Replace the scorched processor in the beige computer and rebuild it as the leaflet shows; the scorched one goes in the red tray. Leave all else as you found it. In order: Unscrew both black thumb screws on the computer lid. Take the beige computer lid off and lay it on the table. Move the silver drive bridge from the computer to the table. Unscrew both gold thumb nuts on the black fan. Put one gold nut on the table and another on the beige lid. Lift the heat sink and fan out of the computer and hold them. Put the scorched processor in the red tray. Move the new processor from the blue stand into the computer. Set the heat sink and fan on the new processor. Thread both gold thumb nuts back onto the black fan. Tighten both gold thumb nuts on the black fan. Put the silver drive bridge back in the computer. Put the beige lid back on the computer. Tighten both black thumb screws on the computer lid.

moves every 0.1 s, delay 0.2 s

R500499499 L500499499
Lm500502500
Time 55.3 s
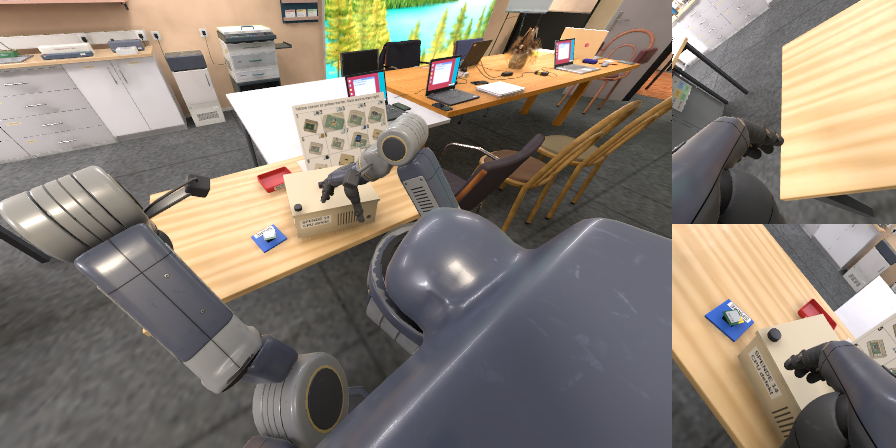C546 R505596352500600500423500564096t515488623i521606624m504606625r487607622l472604602e572602316 L425587303500600500577500436096t515512623i521394624m504394625r487393622l472396602e491589255 E450546

Li498500500m500519499r500511501l500502501
L500500498i496500500m500544485r500542494l502524507
Li495500500m501556462r502564467l506554496
Lm502543456r503553448l507562468
Li498500500m502519468r502525453l504539454
Ll502513465
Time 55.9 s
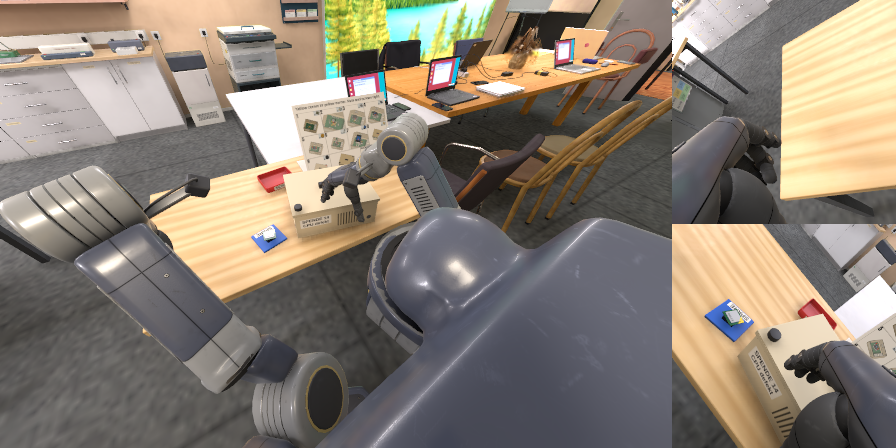C546 R505596352500600500423500564096t515488623i521606624m504606625r487607622l472604602e572602317 L425588303500600500577500436073t515512623i516395624m505452592r489456593l477449599e491589255 E450546

Lm501501494l501500485
Lm500500495r500499497l501500497
Rm500498500 Lr500500498l501500498
Ri498500500m500481499r500489501l500498501 Ll500500498
Ri496500500m500456485r500458494l502476507 Lr500500499
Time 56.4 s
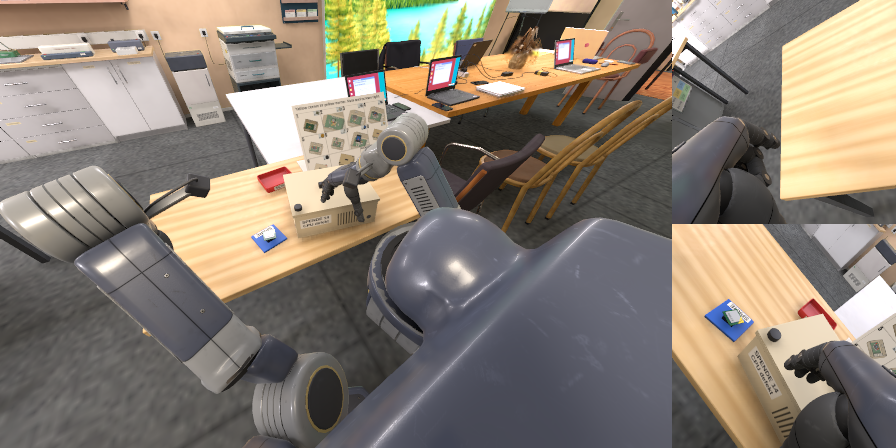C546 R505596352500600500423500564096t515488623i521606624m504606625r487607622l472604602e572602317 L425588303500600500577500436072t515512623i516395624m506456575r490460567l479461563e491589255 E450546

Ri495500500m502444462r502436467l506446496 Ll500500498
Rm502457456r503448447l507438468
Ri498500500m502481468r502476454l504461454
Rm501495486r501496475l502487462 Ll500500499
Rm500499493r500500493l500501483
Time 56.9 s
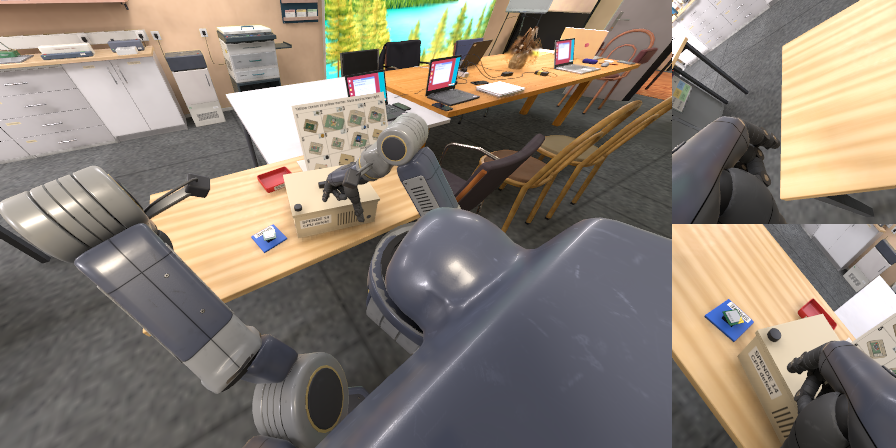C546 R505596352500600500423500564072t515488623i516604624m506544582r490540575l478538578e572602317 L425588303500600500577500436072t515512623i516395624m506456574r490460566l479461560e491589255 E450546

Rm500500495
R500497498r500500498 L500497499
R500492498l501500499e500493499 L500491499e500492500
R500484499e500485499 L500484498e500485499
R500478498e500480500 L500479498e500480500
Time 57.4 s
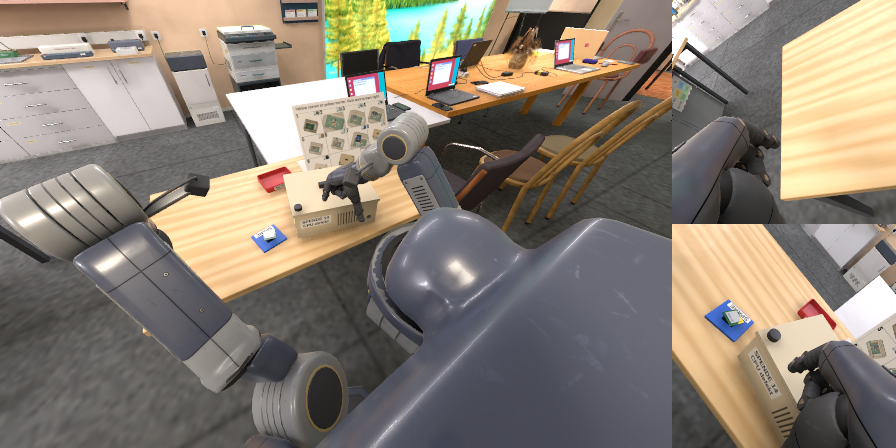C546 R505596352500600500423500564072t515488623i516605624m506544574r490540566l479539560e572603317 L425587303500600500577500436072t515512623i516395624m506456574r490460566l478461560e491589255 E450546

R500474498e500476503 L501475498e500477502
R500474499e500477503 L500474499e499476502
R500477499e500478501 L500477499e499478501
R500479498e500480499 L500480498e500480500
R501479498e500481499 L500480498e500480500
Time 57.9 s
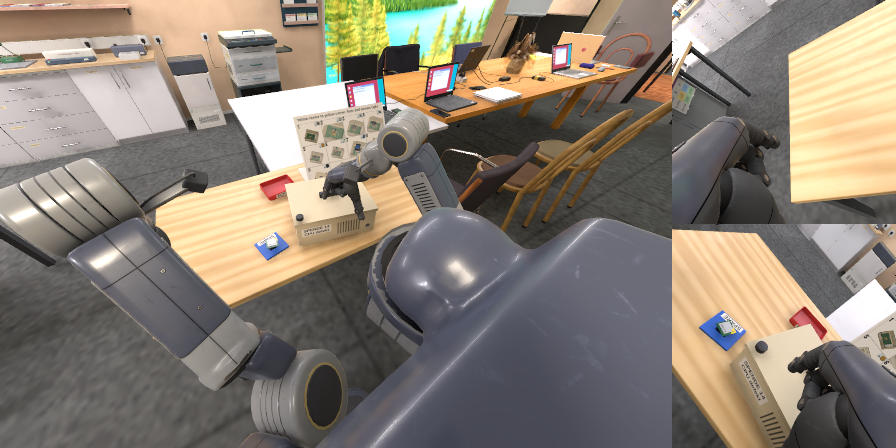C546 R504594352500600500423500564072t515488623i516605624m506544574r490540566l479539560e572600318 L425586303500600500577500436072t515512623i516395624m506456574r490460566l478461560e490587256 E450546

R501479499e500481499 L500479498e500480500
R500479499e500480499 L500479499e500479500
R500479498e500480499 L500479499e500479500
R500482498e500482498 L500482499e501482499
R500488498e500488495 L500488498e501487497
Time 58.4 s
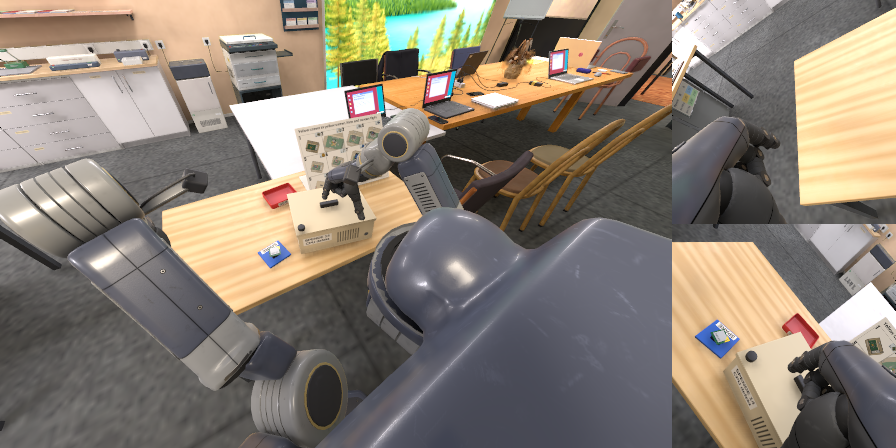C546 R505594352500600500423500564072t515488623i516605624m506544574r490540566l479539560e572600318 L425586303500600500577500436072t515512623i516395624m506456574r490460566l478461560e490588256 E450546

hold
R500498499
hold
hold
hold
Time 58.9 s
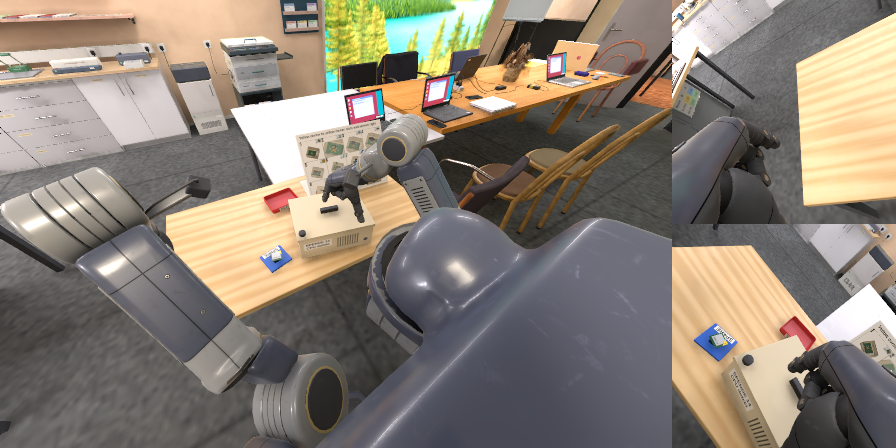C546 R505596352500600500423500564072t515488623i516605624m506544574r490540566l479539560e572602316 L425588303500600500577500436072t515512623i516395624m506456574r490460566l478461560e491589255 E450546

B501499499
R500499498 B505496492
B513489479
B522481465
B530474453
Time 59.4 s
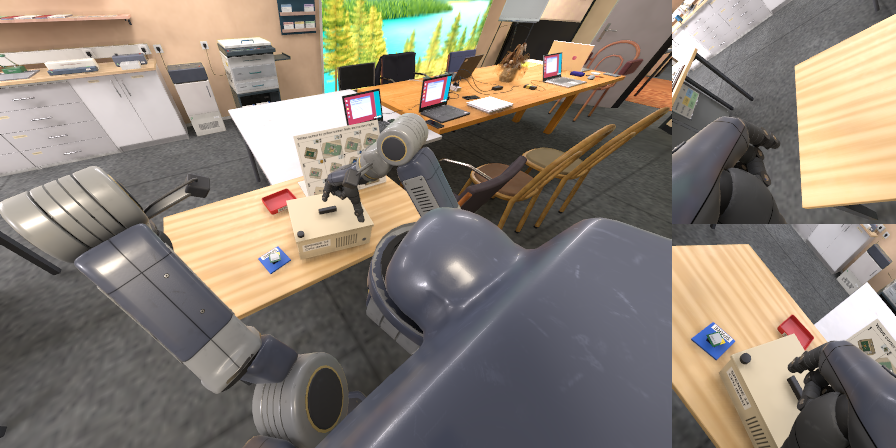C546 R505595353500600500423500564072t515488623i516605624m506544574r490540566l479539560e571602318 L425587304500600500577500436072t515512623i516395624m506456574r490460566l478461560e490589255 E450546

B535468443
B539463436
B542460431
L502498498 B544459428
B543459428
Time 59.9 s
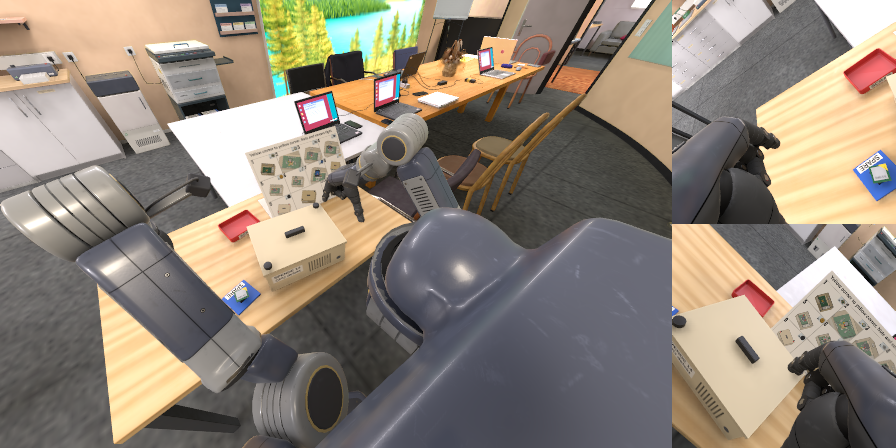C546 R505596352500600500423500564072t515488623i516605624m506544574r490540566l479539560e573602317 L425588304500600500577500436072t515512623i516395624m506456574r490460566l478461560e491589255 E450546

B541461431
B538464437
B533470446
B527476457
B520483469
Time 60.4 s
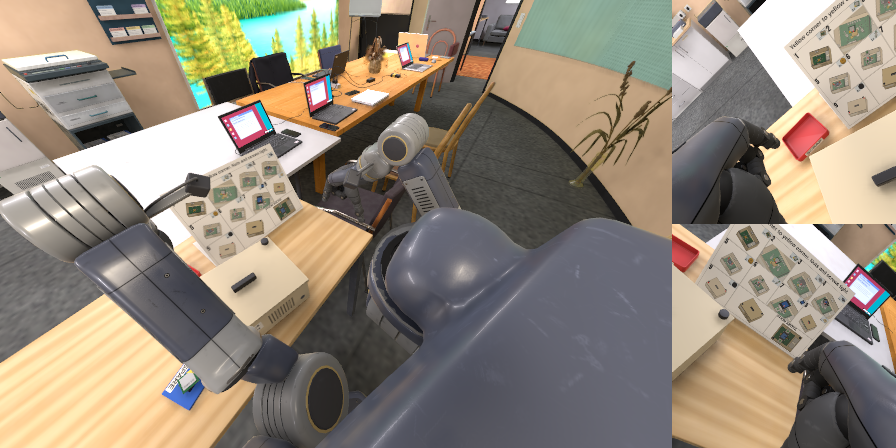C546 R505596351500600499423500564072t515488623i516605624m506544574r490540566l479539560e573602315 L426588303500600499577499436072t515512623i516395624m506456574r490460566l478461560e491589254 E450546

B511490482
hold
hold
hold
hold
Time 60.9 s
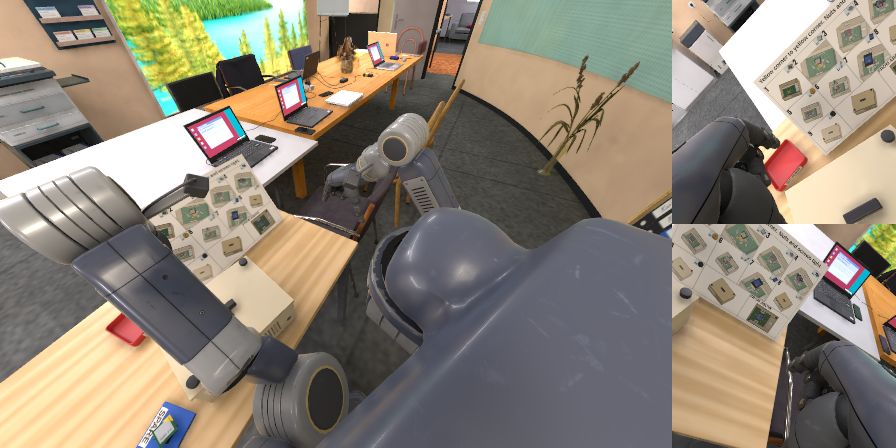C546 R505596351500600500423500564072t515488623i516605624m506544574r490540566l479539560e572602316 L425587303500600500577500436072t515512623i516395624m506456574r490460566l478461560e491589255 E450546

hold
hold
hold
hold
hold
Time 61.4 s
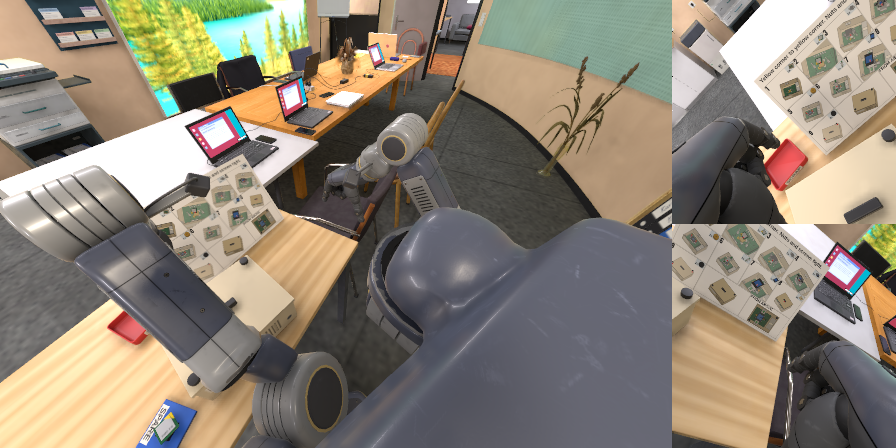C546 R505596352500600499423500564072t515488623i516605624m506544574r490540566l479539560e572602316 L425588303500600499577500436072t515512623i516395624m506456574r490460566l478461560e491589255 E450546

E513503
E540509
E574517
E604524
E622529
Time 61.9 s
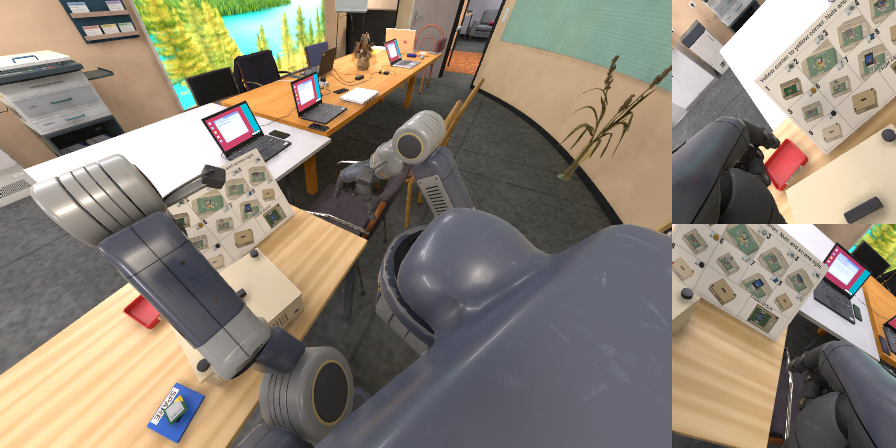C549 R529595349500600500437500578072t515488623i516605624m506544574r490540566l479539560e589601301 L442586317500600500563500422072t515512623i516395624m506456574r490460566l478461560e497588257 E462549

E625530
E611526
E583519
E548511
hold
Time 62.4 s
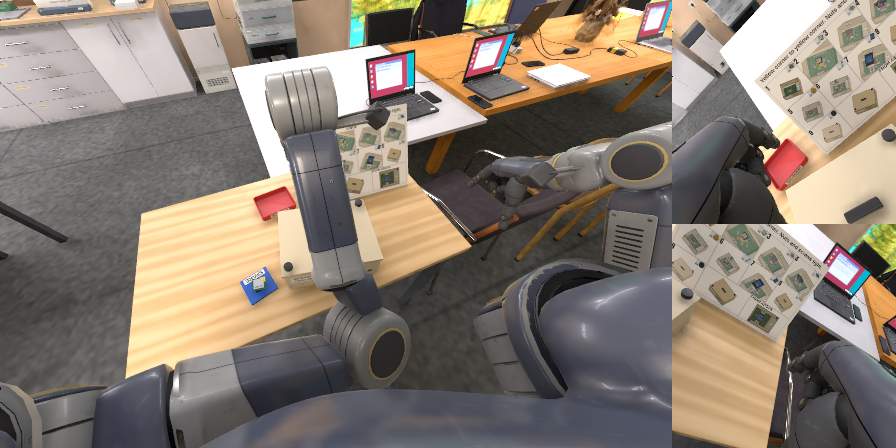C556 R590592318500600500489500599072t515488623i516605624m506544574r490540566l479539560e615598245 L499583337500600500512500401072t515512623i516395624m506456574r490460566l478461560e514585257 E494556

hold
hold
hold
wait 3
L500498500501501500500
L501495502502502499500
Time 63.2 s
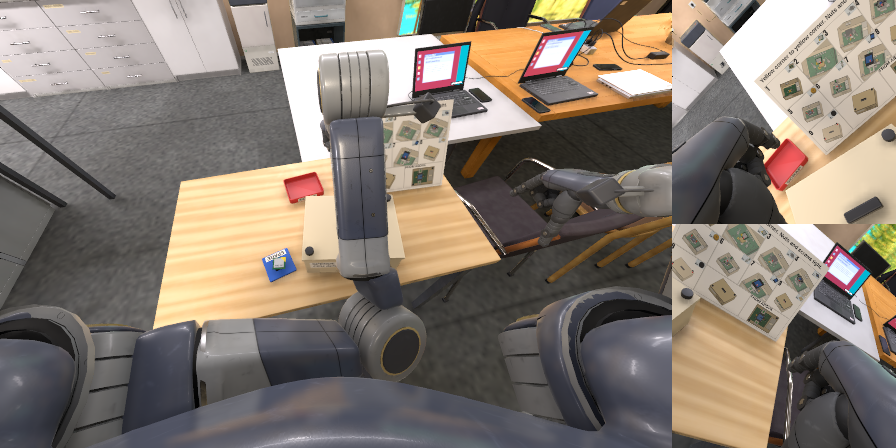C557 R597591311500600500496500600072t515488623i516605624m506544574r490540566l479539560e616597237 L508583337500600500504500400072t515512623i516395624m506456574r490460566l478461560e516584256 E498557

L502491504503504499500e497501509
L503487506505506499500e496502511
L505483508507508498500e495502513
L506478510508510498500e494501516
L507475510510511499500e493501518
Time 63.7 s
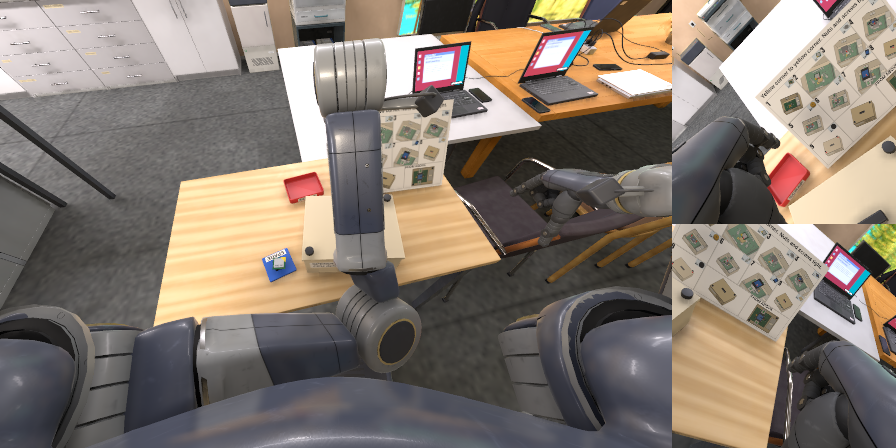C557 R597591311500600500496500600072t515488623i516605624m506544574r490540566l479539560e616597237 L510577341502600507495508400072t515512623i516395624m506456574r490460566l478461560e514585261 E498557

L509472510512513499500e491502521
L510469510513515501500e488503524
L510468509514517503500e485502527
L510469507515518504500e483503527
L510470504516519506500e480504528
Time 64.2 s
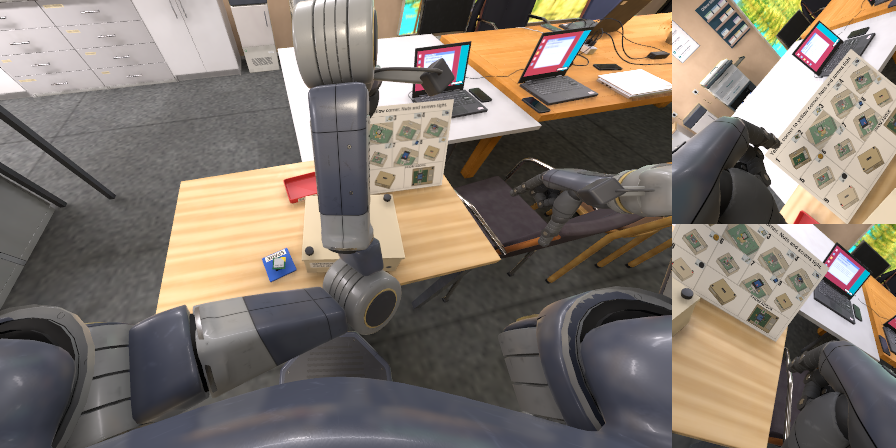C557 R597591311500600500496500600072t515488623i516605624m506544574r490540566l479539560e616597237 L516561348505596529468528410072t515512623i516394624m506456574r490460566l478461560e508586273 E498557

R499499499 L511473502516521508500e476504530
L512479500516522511500e472504530
L512486497515522513500e469505529
L512493495514523515500e466504528
L510502494512523517500e463504527
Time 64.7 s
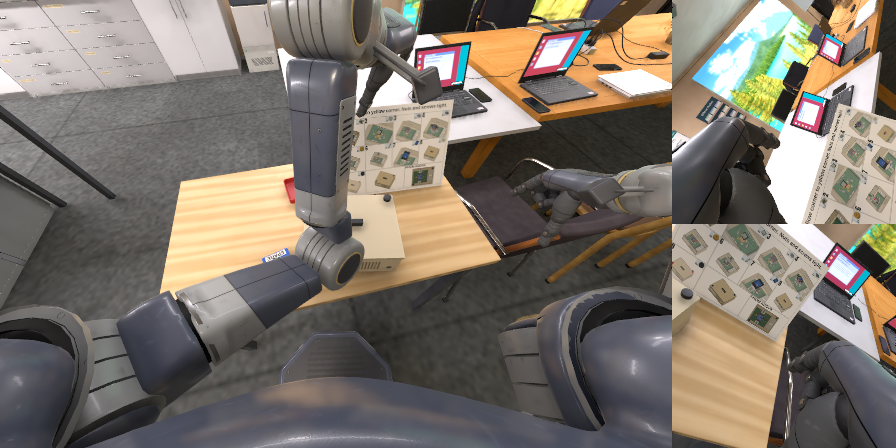C557 R597592311500600500496500600072t515488623i516605624m506544574r490540566l479539560e616597237 L523548350504584554431541441072t515512623i516394624m506456574r490460566l478461560e494588289 E498557

L506512493509523518500e458504526
L501521493506522518500e455504523
L494530493503521518500e452504519
L488538492499520518500e449505516
L482543491495519517500e447504512
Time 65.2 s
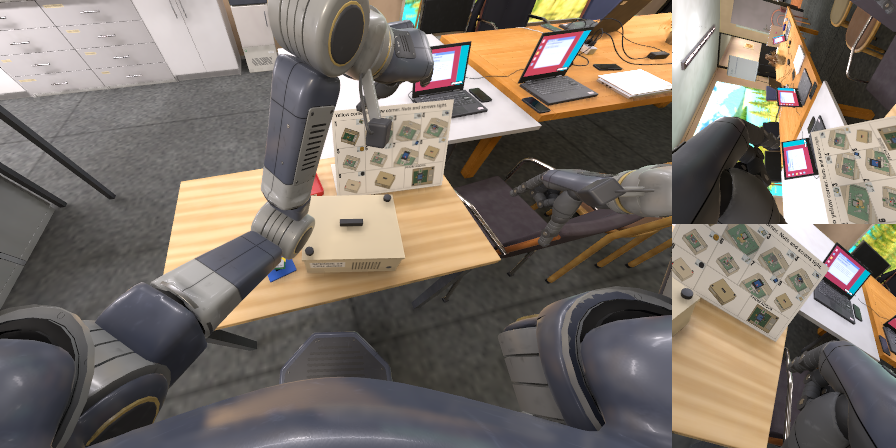C557 R597592311500600500496500600072t515488623i516605624m506544574r490540566l479539560e616597237 L525556348501576565403517482072t515512623i516394624m506456574r490460566l478461560e471590302 E498557

L477546490492517515500e447504507
L473547487490516513500e448504502
L470547483487515512500e451503498
L468544480485514510500e454502494
L468541478484512508500e456503491
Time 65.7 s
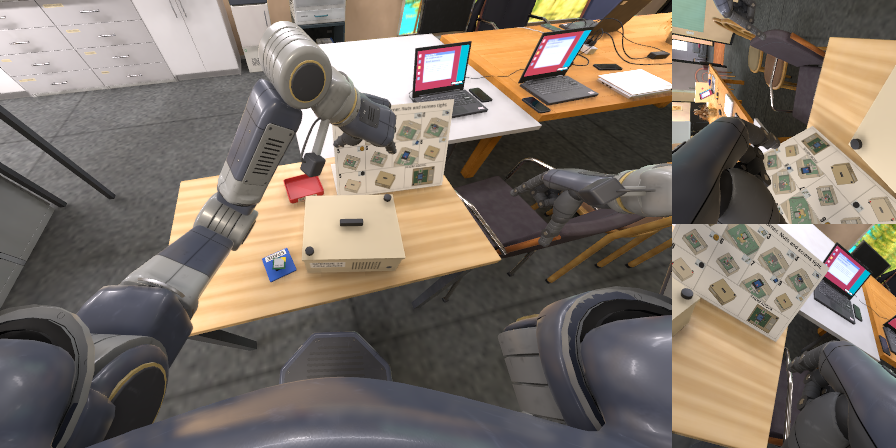C557 R597591311500600500496500600072t515488623i516605624m506544574r490540566l479539560e616597237 L513582341498585553402489514072t515512623i516394624m506456574r490460566l478461560e442592305 E498557

L468538475484511506500e460502489
L470533474484510504500e464502488
L472528474484508503500e468501487
L475523474484507502500e473501487
L478518475485506500500e476501487
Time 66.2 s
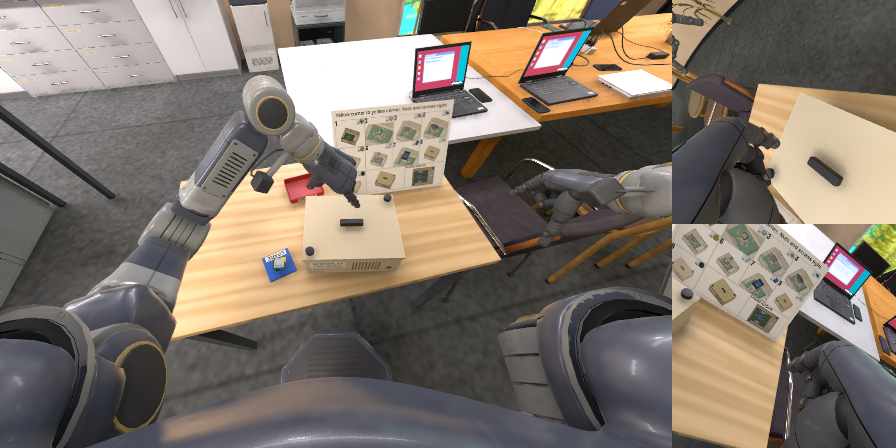C557 R597591311500600500496500600072t515488623i516605624m506544574r490540566l479539560e617597237 L497603327497596527408486538072t515512623i516394624m506456574r490460566l478461560e421593298 E498557

L481514478487504499500e478501487
L485511481489504499500e484500490
L488508484491503499500e488500492
L490505487493502499500e491500493
L494503491496501500500e494500495
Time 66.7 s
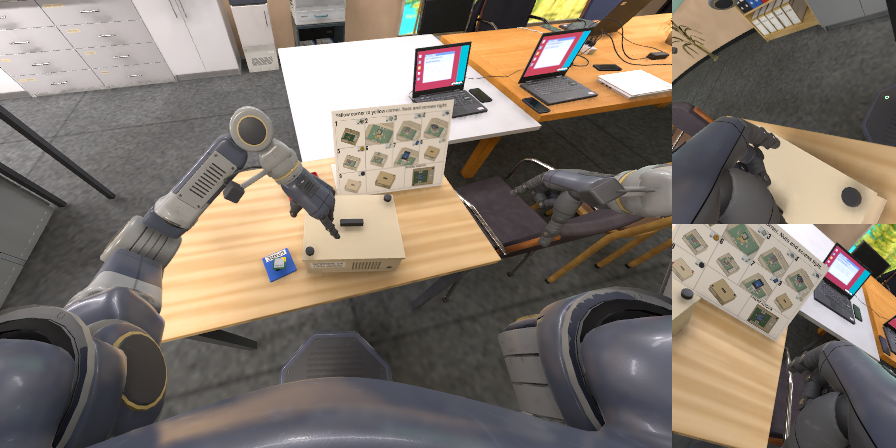C557 R597591311500600500496500600072t515488623i516605624m506544574r490540566l479539560e617597237 L488611315499600504412497548072t515512623i516394624m506456574r490460566l478461560e410594291 E498557

L497502495498500500500e497500498
hold
hold
hold
L499499499
hold
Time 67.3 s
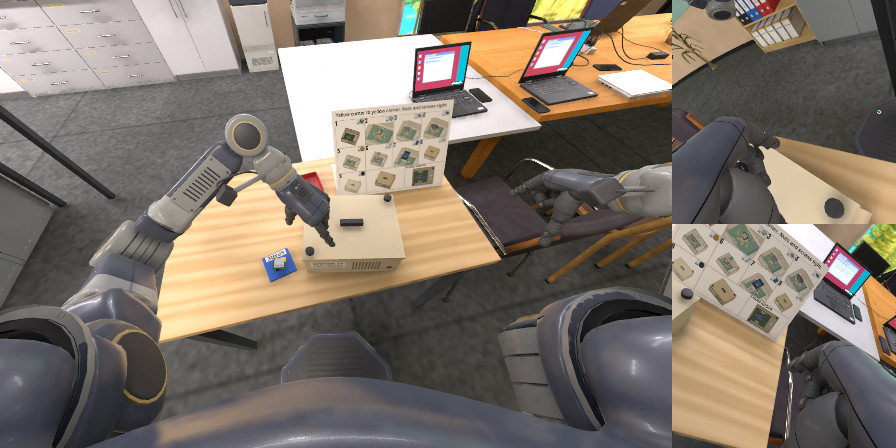C557 R597591311500600500496500600072t515488623i516605624m506544574r490540566l479539560e617597237 L486612312500600500413500548072t515512623i516394624m506456574r490460566l478461560e408594290 E498557

hold
L498499498
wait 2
R490504506t500502500i500499500 L499502499t500498500i500501500
R481509514t500510501i499491501 L499505499t500490501i500509501
R473512521t500512501i499489501 L499507499t500488501i500511501
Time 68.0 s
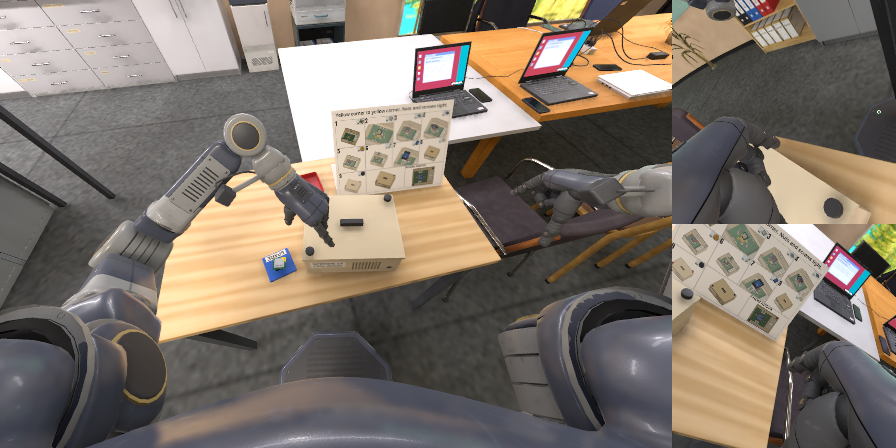C557 R596592312500600500496500600071t515488623i516605624m506544574r490540566l479539560e616598238 L486612312500600500413500548071t515512623i516395624m506456574r490460566l478461560e408594290 E498557

R469514525t500515501i500484501 L500507499t500485501i500516501
R467515526t500514500i500486500 L500507499t500486500i500514500
R467515525t500507501i500493501l500500499 L499507499500501500500t500493501i500507501
R467515525t501530497i502472497m500500498r500501498l500500498e496500527 L499507499t501471497i501528497m500500498r500500498l501499498
R468515525t500506500i500495500m500500499r500501500l500500499 L500506499t500494500i500505500m500500499r501500500l501500500
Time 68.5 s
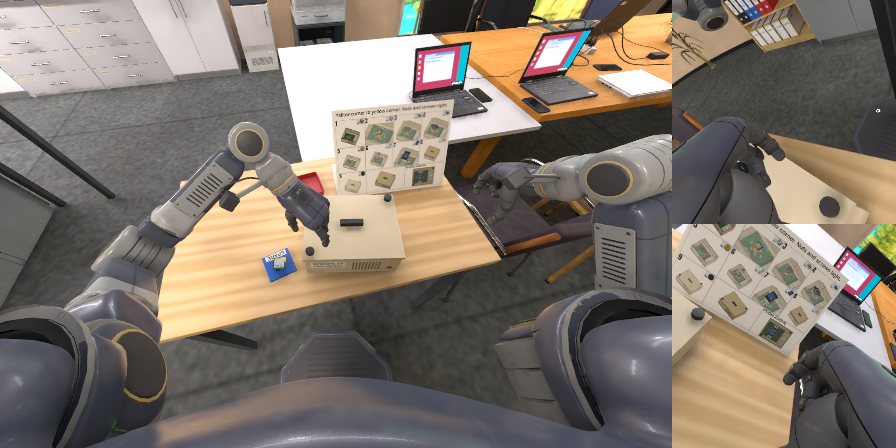C557 R579600326500600499496501600042t515508624i515585625m506544574r490540566l479539560e615600252 L486616312500600500413500549042t515492624i516415625m506456574r490460566l478461560e408596288 E498557

R468515526t501527495i502474495m500500498r500501498l500500499 L500506499t501473495i502526495m500500498r500500499l501500498
R467516526t500489501i499512501m500500501r500500501l500500501 L499506499t499510501i499488501m500500501r500500501l500500501
R467516525 L499507499
R468515525501501500500 L499507499r500500501
R468515526e486498529 L500507498t500507500
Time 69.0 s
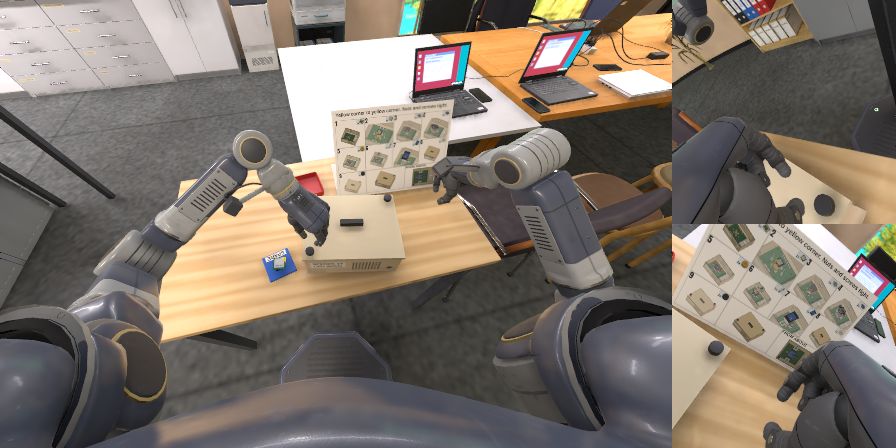C557 R561609340500600499496501600027t516519625i515576626m506544574r490540566l478539559e610600268 L486620312500600500413500549026t515481625i515424626m506456574r490460565l479461559e409598286 E498557

R468515526 L500506498i500499500
R468515525 L499506499
R470517523 L499506500
R480519515 L500504499
R491519506
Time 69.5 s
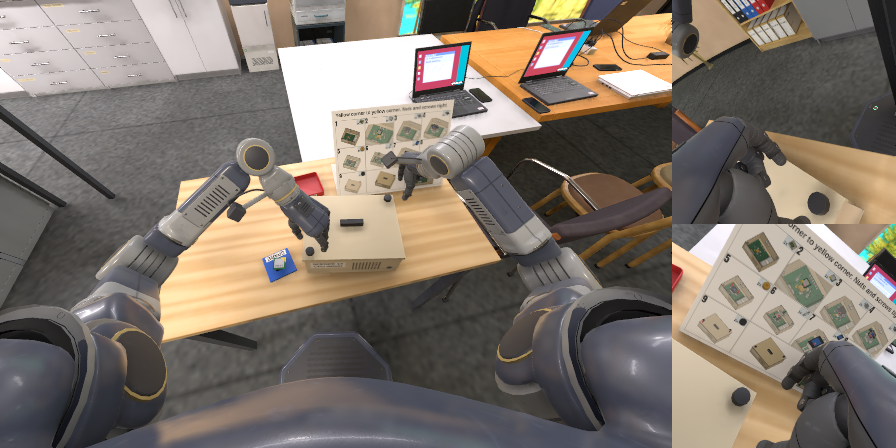C557 R544619355500600499497501600037t515512625i515582626m506544574r490540566l478539560e600600283 L486624312500600500413500549036t515488625i515418626m506456574r490460566l479461560e409600285 E498557

R498512500
hold
hold
hold
hold
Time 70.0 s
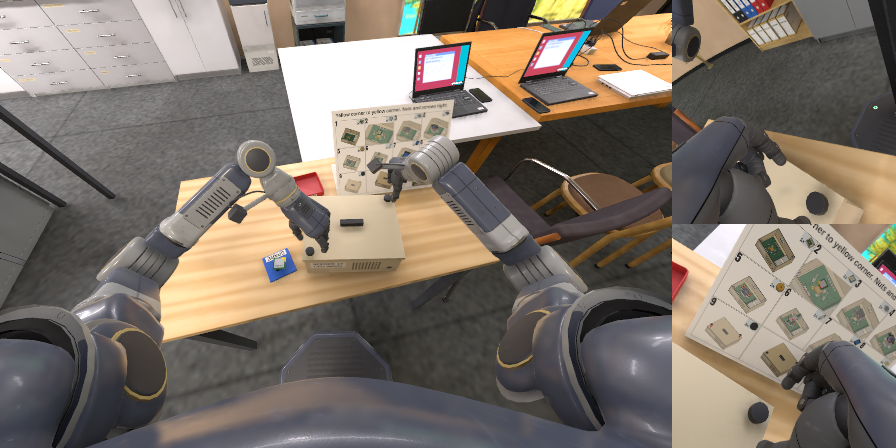C557 R542624357500600500497500600037t515512625i515582626m506544574r490540566l478539560e598602282 L486624312500600500413500549036t515488625i515418626m506456574r490460566l479461560e409601285 E498557

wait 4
R499511501t500510500i500492500e500501498 L498512500t500491500i500508500
R499522503t500514500i500489500 L495523500t500488500i500511500
R500525503i500488500 L494526500t500488500i500512500
R500522503t499512499i500487499 L495522500t500489500i500513500
R499513501t500502499i500496499 L497513500t500490500i500511500
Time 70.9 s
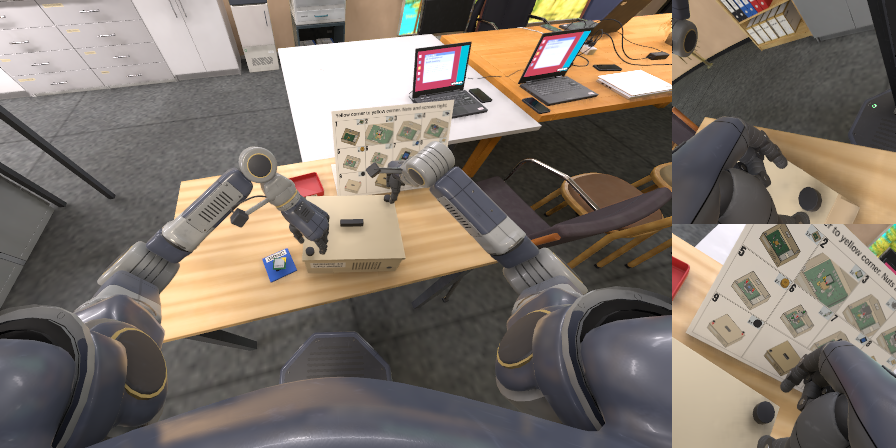C557 R542631358500600500497500600023t515521625i515574626m506544574r490540566l478539560e598605280 L485631312500600500413500549023t515480625i515426626m506456574r490460566l479461560e409604281 E498557

Rt500511497i501489497m500500499r500500498l500500499 Lt500497500i500507500
Rt500503500i500501500m500500501r500499500l501500500 Lt500499500
R500499499t500502501i500502501r500500501 Lt501491497i502511496m500500499r500500499l500500499
Rt500503499i500495499m500499500r500500501 Lt502480493i504521492m500500497r500500497l501500497
Rt501514495i502484495m500500497r500500498l500500498 Lt503473490i505527488
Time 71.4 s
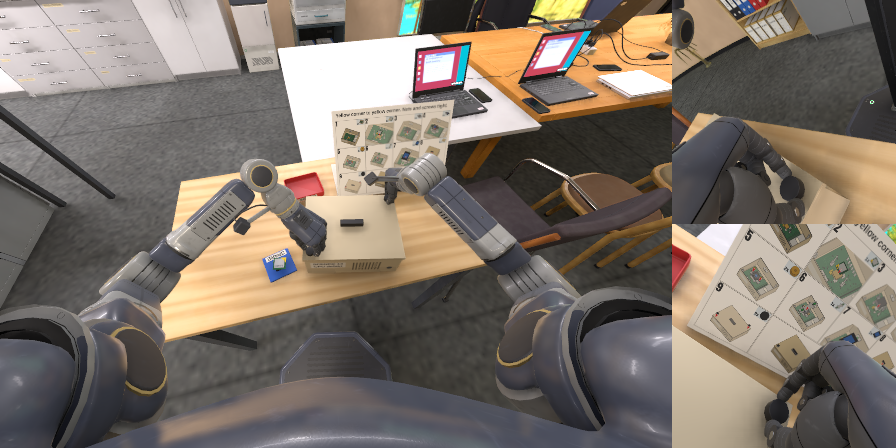C557 R541636358500600500497500600010t515530624i515566625m506544574r490540565l479539559e597606279 L484636312500600500413500549011t515472625i515436626m506456574r490460566l479461560e409606279 E498557

Rt503523491i504475491r500500497 Lm500500497r500500497
Rm500500497r500500497l501500497 Li504527489m500500497r500500497l501500497
Rt502524491i503477491m500500497r500500497l501500497 Li505526489m500500497
Rm500500497r500500497 Lm500500497r500500497
Rm500500497r500500497l500500498 Lm500500497r500500497l500500498
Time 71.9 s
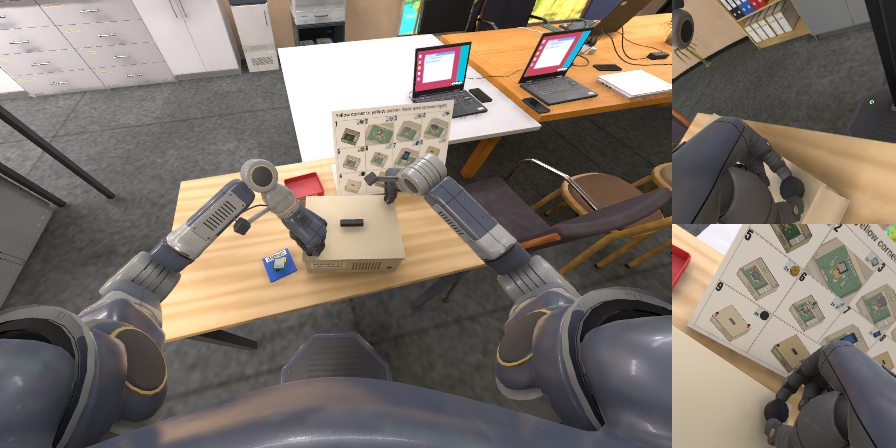C557 R542636358500600500497500600007t516532623i517564625m506543571r490540563l479539557e597606279 L484636312500600500413500549008t515470624i516438625m506456570r490460561l479461556e409606279 E498557

R500499499500498500500m500500497r500500497l500500498 L500499499500498500500
R500499499500489500500 L500499499500489500500m500500497r500499498l500499498e495503492
R500499499500478500500m500500497r500501497l500501498 L499499499500478499500
R500499499500467500500 L499499499500467500500m500500497r499499498
R500499499500459500500m500500497l500501498e517482500 L500500499500459500500
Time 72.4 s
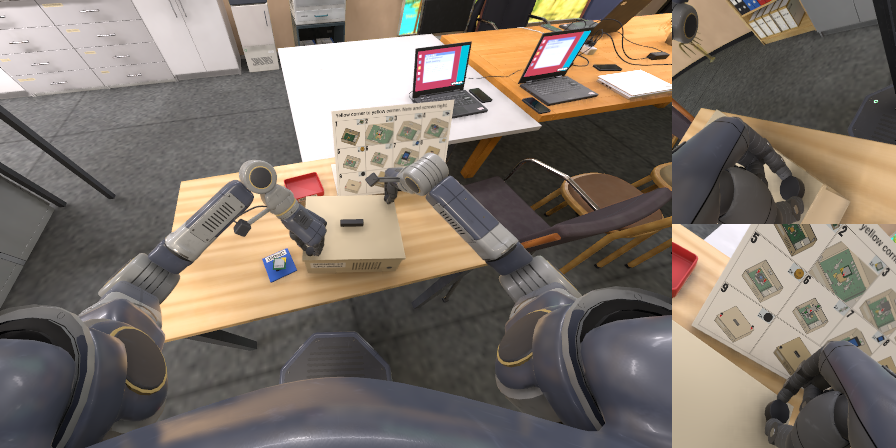C557 R541636358500600500485500599007t515532624i515564624m506544567r490540559l479539554e599605278 L484636312500600500408500538008t515470624i515438625m506456566r491460558l479460553e407608275 E498557

R500499499500456500500 L500500499500456500500m500499498r499499499l500499499
R500499499500457500500m500501498r499501499l500501499 L500500498500457500500
R500499499500460501500 L500500498500460501500e512519470
R500499499501465501500 L500500499500466501500r500498499l500499499
R499498499501478501500m500501500r500502499 L500499499500480500500
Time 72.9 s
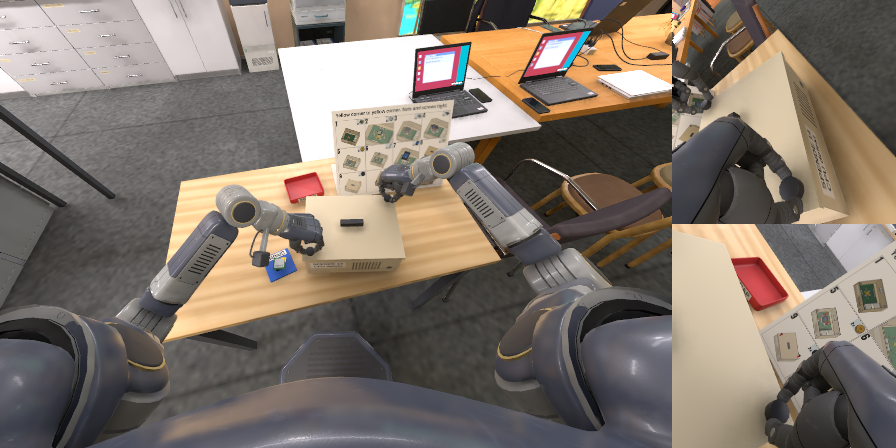C557 R542636359501600499421501561008t515532624i515564624m506544563r490541557l478541551e604596282 L484636312500600500407500463008t514470624i515438625m507455563r490459557l478459551e411620255 E498557

L500499499500493500500
hold
hold
R499499499t502518494i503483495 L500500498t503481494i503519493
R499500499t500506498i501494498 Lt501493498i501507498
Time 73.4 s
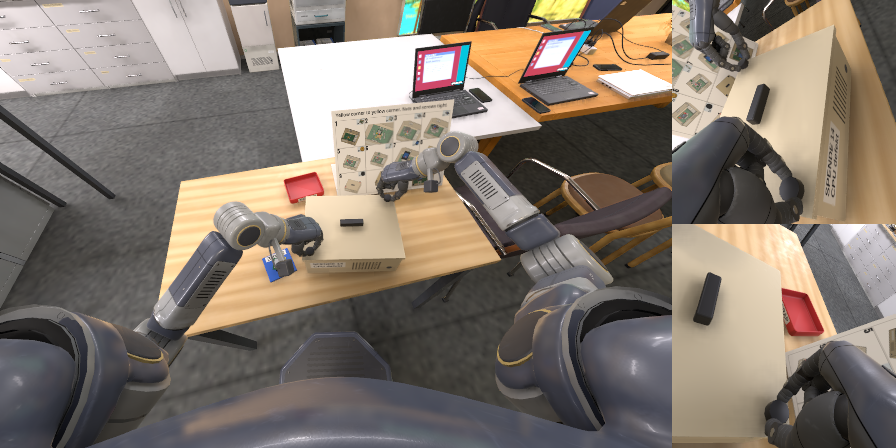C557 R542636359500600500408500538008t515531624i515564624m506545563r490543556l478541551e603595284 L484636312500600500420500440009t514470624i515438625m507455563r490457556l478458551e413622251 E498557

Rt500499500i500501500 Lt500501500i500499500
R500499499t500498500i500502500 L499499498t500502500i500498500
R504498497t500497500i500503500 L495499496t500503500i500497500
R508497494500500499500i500503500 L490498494t500504500i500497500
R507498487t500498500 L485498497t501505500i500496499m500501505r500502504l500502504
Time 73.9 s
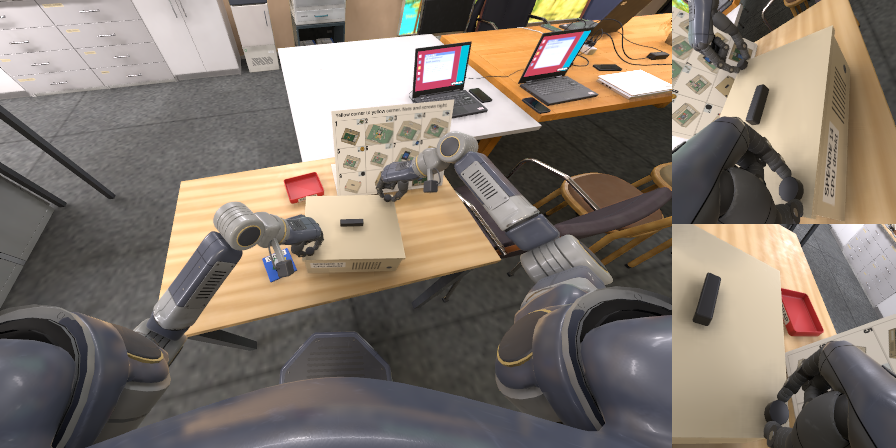C557 R542635358499600500408499538013t515529624i515567625m506545563r490543556l478541551e603595284 L483636312500600500419500441013t514472624i515433626m507455563r490457556l478458551e413622250 E498557

R506499481 L481499502m500502507r500501504l500501503
R510499482e509502486 L481500499t501502500m500501508r500502507l501502506
R515500489i501492499 L485500491i501507499m500500506r500500504
R515500501i500495499 L494500485i502507499m500500505r500500504l500500503
R512500510t500497500i500499500m500499504r500499502l500499502 L503499483i502507499m500500502r500500502l500500502
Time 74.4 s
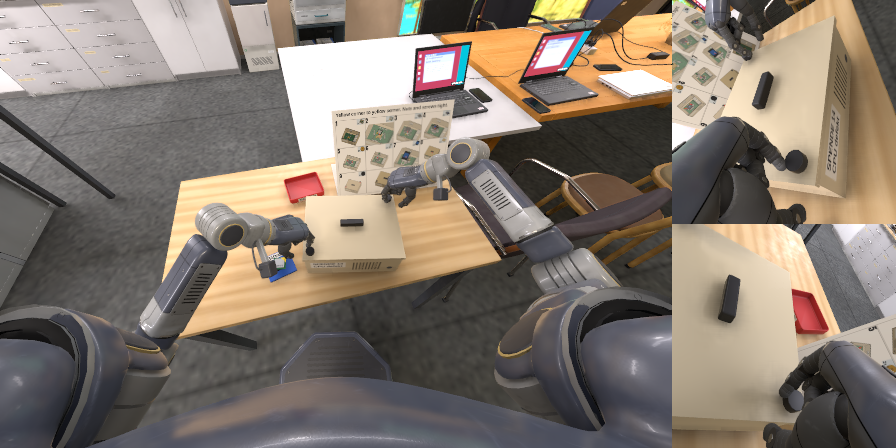C557 R548635352500600500408500538015t515527624i515569625m506545563r490543556l478541551e607596277 L475635311500600500420500440021t515477624i514426625m507456571r490459562l479460556e411622244 E498557

R506499516i500501500m500498507r500498506l500499503 L513500484i502505500m500500502r500500502l500500502
R499499518i500503501m500498507r500499505 L518500489l501501502
R491499515m500500505 L517500499i500498501r500500501
R484500508i499506502m500500502r500500502l500500502 L513500507i499497501r500501501
R482500497i499506501m500501502r500499503 L504500512i499497500
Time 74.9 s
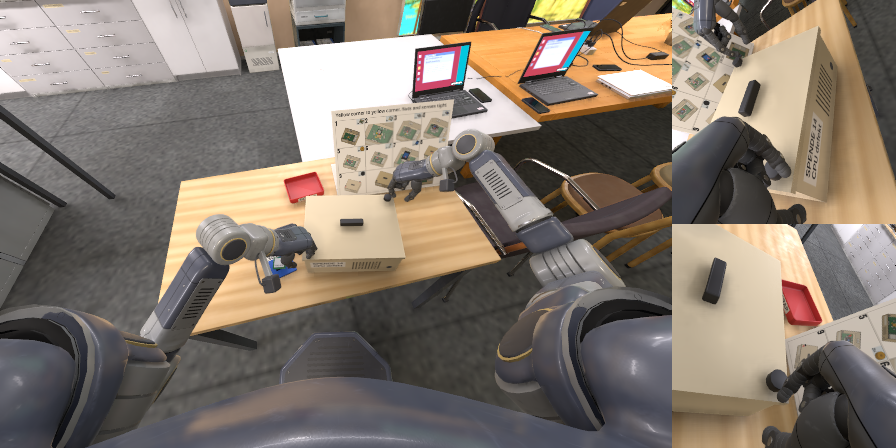C557 R549635360500600500408500538015t515524624i516565624m506543570r490541561l478540554e604594284 L481635306500600500420500441017t515477624i516433625m507457574r490459565l479461559e414623244 E498557

R485499486i499507501m500500501r500500502e502502496 L495499514i499497500
R492499478r500499501l501500502e506504489 L486499512i499497500
R500500477i501498500e507506485 L480500508i499501500
R508500482i501494500e507504485 L480500500i499505500
R514500489i501493500l500499501 L484500491i500508499
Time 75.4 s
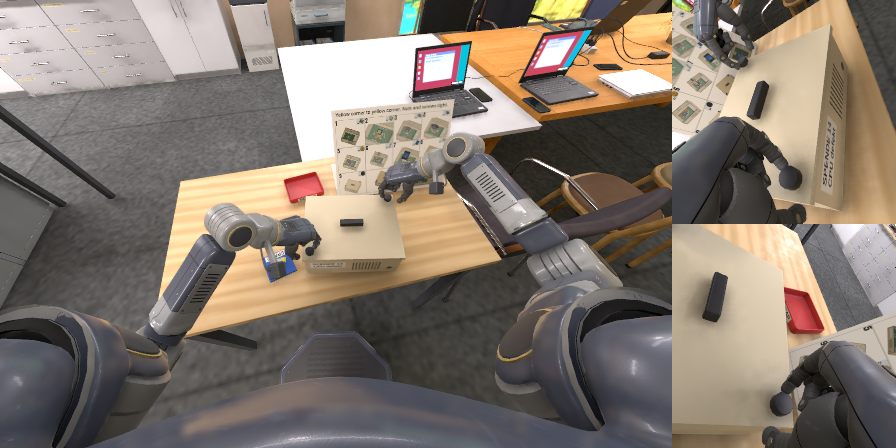C557 R544634354500600500408500538021t515524624i514577626m507543572r490540563l479540557e606596280 L478635312500600500419500441022t515477624i514423626m507457574r490460566l479461559e413622248 E498557

R515500500i501493499 L494499485i501508499
R513499510i500494499 L504499483i501506499
R507499518 L513500485i501503500
R499500519i499500500 L517500491i500500501
R491500515i499503500r500500501 L517500499i500498501
